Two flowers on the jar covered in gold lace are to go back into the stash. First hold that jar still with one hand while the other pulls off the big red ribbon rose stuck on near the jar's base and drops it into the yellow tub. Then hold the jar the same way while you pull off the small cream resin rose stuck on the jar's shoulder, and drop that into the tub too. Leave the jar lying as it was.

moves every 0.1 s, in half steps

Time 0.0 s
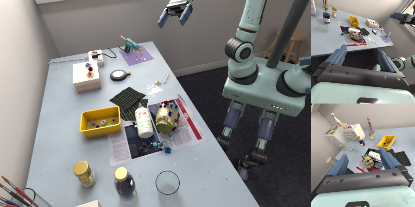C544 R510577443458534416419528551094e608545488 L605589368413539530520472594094e697548411

hold
R500510492504496502500 L488512496
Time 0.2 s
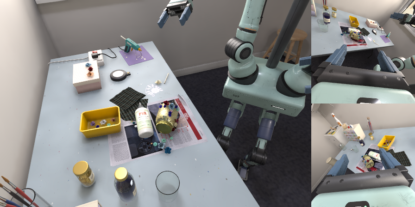C544 R510577443458534416419528551094e608545488 L605589368413539530520472594094e697548411

R500528482510490504500 L470530489
R497544470518484506500 L445550481
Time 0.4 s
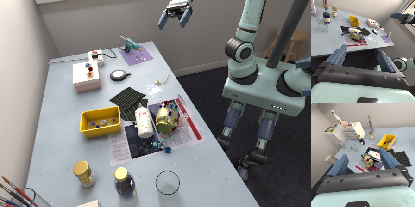C544 R510580441461537416417525550094e607545488 L602592367413539530520472594094e696549409

R497552464522480507500 L427566476
R497550464524478509500 L415576476
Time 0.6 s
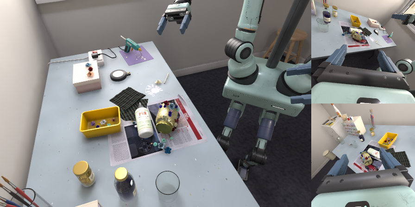C544 R509583439464540416414521547094e604544487 L597597365413539531520472594094e691549404

R499550466526476509500 L409582480500496498500
R499546466526476509500 L404584487504488492500
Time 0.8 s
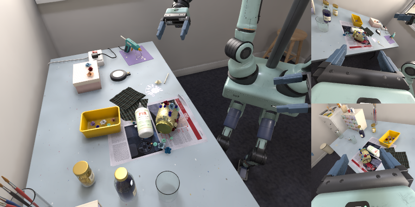C544 R509589435470548417410513540094e601544487 L587606363413539530519472594094e686551397

R499544466526476507500 L402586491508476486500
R497542466524476507500 L402582499510466482500
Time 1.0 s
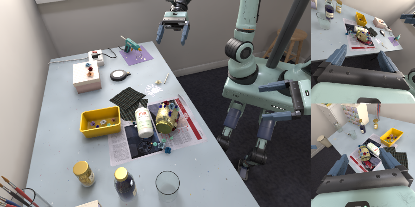C544 R509593432475554419406508534094e597544486 L578613362413543524511468594094e680553392

R497542468524478507500 L408578504509462480500
R497540470524478509500 L412572514509460478500
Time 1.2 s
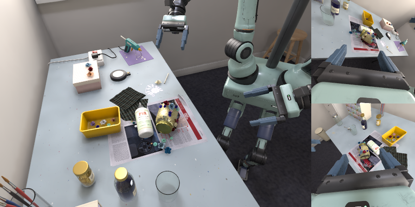C544 R509597429479559422404504528094e594543484 L570620363414548516498465594094e676554390

R499540470526478509496 L418566518507458478500
R499536472524478509500 L427556524505460480500
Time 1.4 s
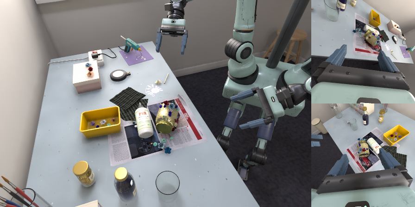C544 R509599427482563425403500523093e591543483 L564625364415552509487463592094e670555388

R497532474522480507500 L437546526504462484500
R497528478520482507491 L445540527504466486500
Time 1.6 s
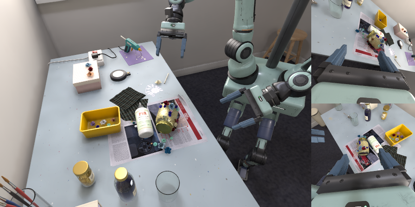C544 R509603424486569429401495515081e588544482 L557630367418557497472463589094e666556388

R498522482516486506500 L459540529504476486500e473530465
R500516486512490504500 L471528523502482490500e493544444
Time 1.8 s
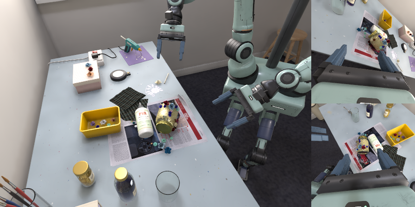C544 R508605422488572432401493510081e586544480 L553634370421561493464464586094e662558386

R500512488508492502500 L478512513500484496500e503542446
R500510490508492502500 L480502509500484500500e495532462
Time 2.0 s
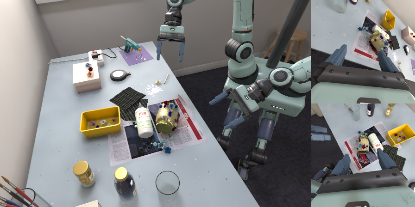C544 R508606421489574434401492508081e585544480 L551635371422562488459464584094e663562380

R500512492508492502500 L478504513500486498500
R498512492508494504500 L478510515500486496500
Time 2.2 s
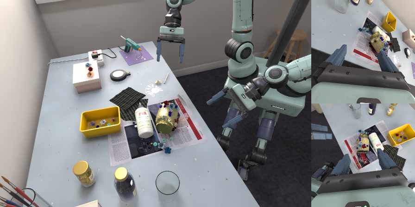C544 R508607421490576435401491505081e584544479 L549636372423563485455465582094e661564378

R498516488510490504491 L471516521500480496500
R497524480516484506500 L459524533500470496500
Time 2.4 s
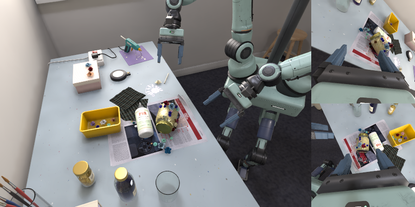C544 R508608420490577437401490503074e583544479 L548637373425563482451465580094e658565378

R497532472522480507489 L447528547498462496500
R495536470524478509500 L441530556496456496500
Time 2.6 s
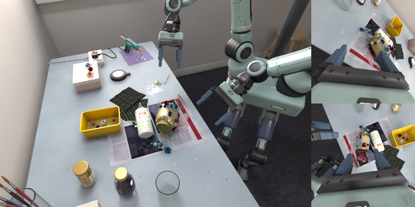C544 R508612417493582443401487494063e580544477 L542640378429565471440466572094e651568377

R495536470524478509491 L442526562496454500500
R495536470524476509500 L444524564496454504500
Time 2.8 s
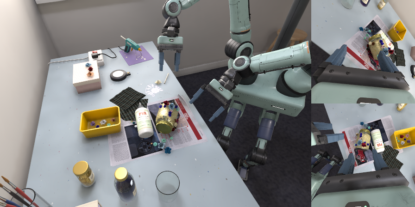C544 R508615414494586449402485486054e577545475 L536642383434564461430467563094e640572380

R495536468524476509490 L444522568496454508500
R495538468526478509500 L444522570496456510500
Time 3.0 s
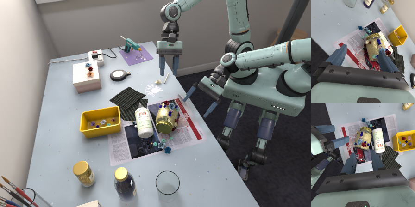C544 R507618411495589455404484478044e574546474 L531644389439562451422466553094e630575384

R493538468526478509489 L444522576496456512500
R493540468526478509500 L442520578496458514500
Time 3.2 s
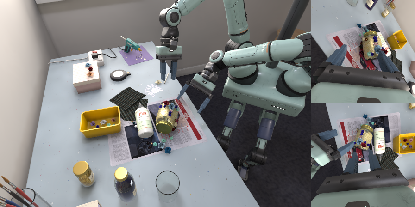C544 R506621408496593463406483470033e570547472 L526646396444560443417463542094e620580391

R493544468524478509496 L440522574496460514500
R493546468522478507500 L440522566498466514500
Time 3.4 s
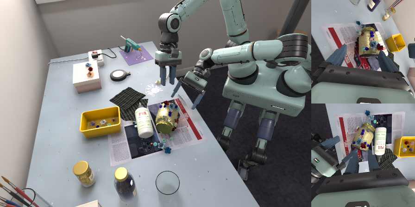C544 R506626406495595470409483462029e566549469 L521648403449557435414460532094e611585400

R495546474520480507500 L445524553498472512500
R495542480518482506500 L451522537500478510500
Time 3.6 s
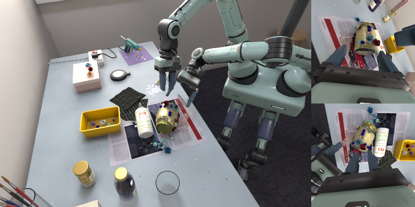C544 R505630403495597475412484455029e562551467 L516650407453555431413457525094e604591409

R498532488514488506500 L463518521500486508500
R498518494 L478510509
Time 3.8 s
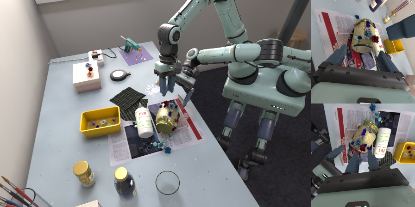C544 R505632402495598479414485452029e559553465 L513652409454554429413455522094e601596414

hold
L498500502500500500500
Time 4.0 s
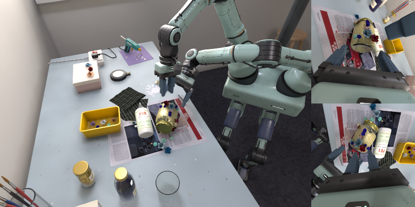C544 R505633402494598480414485451029e558553465 L512652409454554429414454521094e600597415

hold
L500500500
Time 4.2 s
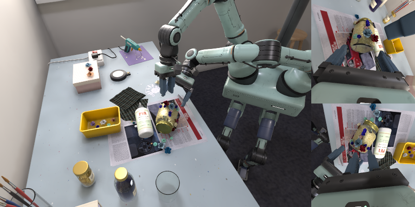C544 R505633402494598480414485451029e558553465 L512652409455554429413455521094e600597415

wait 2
L494512488
L487524476498500498500
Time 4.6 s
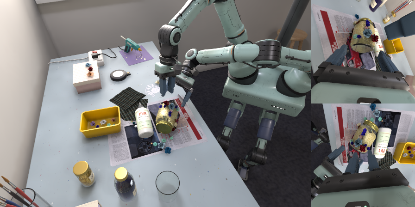C544 R505633402494598480414485451029e559553465 L512652409455554429413455521094e600597415

L483532466
L481530466
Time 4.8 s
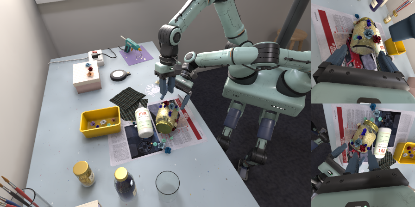C544 R505633402494598480414485451029e559553465 L510655406455554428413455521094e599600415

L481524470500500500500
L483518474
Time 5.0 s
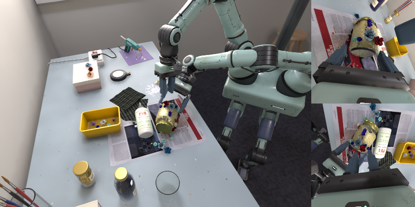C544 R505633402494598480414485451029e559553465 L509657404455554428413456521094e599602414

L488512482
L494508488
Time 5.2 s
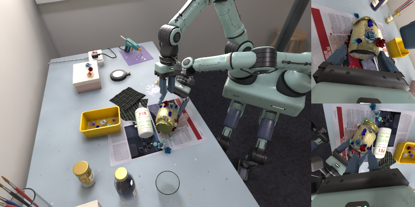C544 R505633402494598480414485451029e559553465 L507659401455554428413456521094e598604414

hold
hold
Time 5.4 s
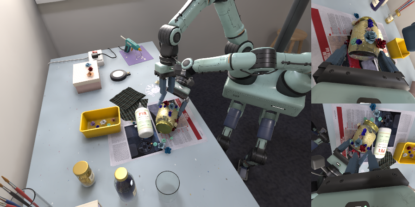C544 R505633402494598480414485451029e559553465 L507660401455554428413456521094e598604414

hold
L500500500500500500460
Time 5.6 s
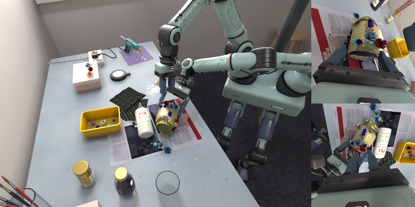C544 R505633402494598480414485451029e559553465 L507660401455554428413456521094e598604414

L498500500500500500460
L500500500500500500460
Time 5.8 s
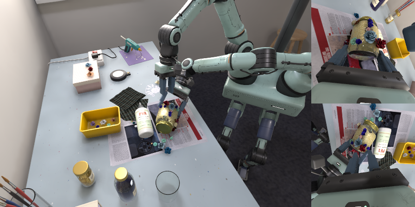C544 R505633402494598480414485451029e559553465 L507660401455554428413455521087e598604414

L500500500500500500490
L500500500500500500490
L500500500500500500490
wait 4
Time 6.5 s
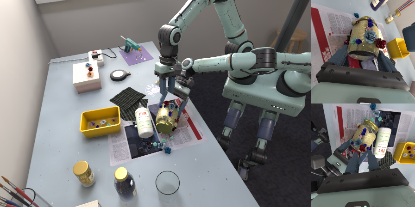C544 R505633402494598480414485451029e559553465 L507660401455554428413455521087e598604414

R500518498500498498500
R500538496
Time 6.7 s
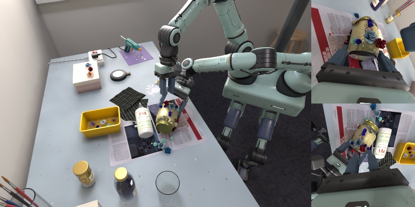C544 R505634402495598480414485451029e558553465 L507660401455554429413455521087e598604414

R500552492
R498552490500500498500
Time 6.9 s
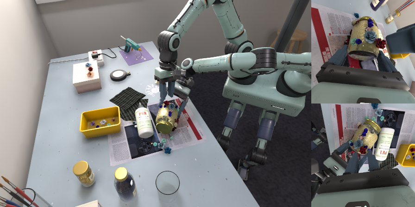C544 R505638402495598480414486451029e556554464 L507660401455554428413455521087e598604414

R498544490
R498536494
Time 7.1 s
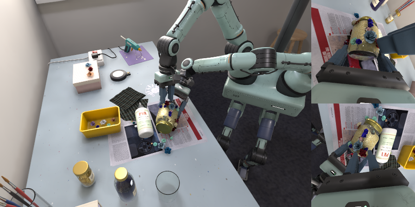C544 R505643400496598480414486451029e554556463 L507660401455554428413455521087e598604414

R500524496
R500516498
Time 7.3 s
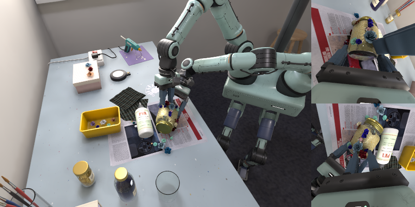C544 R505645400496598480414486451029e553556462 L507660401455554428413455521087e598604414

hold
hold
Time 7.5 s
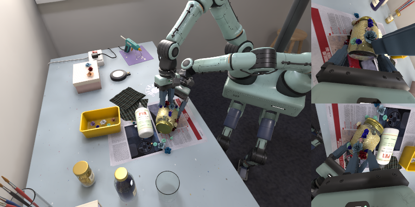C544 R505646400496598480414486451029e553557462 L507660401455554428413455521087e598604414

hold
R500500500500500500497
hold
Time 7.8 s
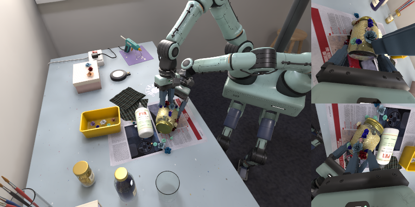C544 R505646400496598480414486451027e553557462 L507660401455554428413455521087e598604414

R500500500500500500497
hold
